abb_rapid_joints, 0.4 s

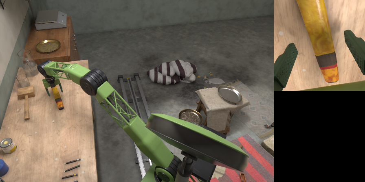R joints 1 47 60 0 73 29, 1051 -11 853, 0 0 -100, -49 -87 0, 85. Torso joints 371. Base. Camera -124 642 2013, 40 -60 -69, -83 -55 0
MoveAbsJ [0.6,47.2,59.8,-0.2,73.0,28.7], vmax, fine, tool0;
g_MoveTo 85.0;
Set_torso [371.0];
Set_base [0.0,0.0,0.0];

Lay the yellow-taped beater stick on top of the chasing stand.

MoveAbsJ [0.7,47.3,60.0,-0.2,72.7,28.6], vmax, fine, tool0;
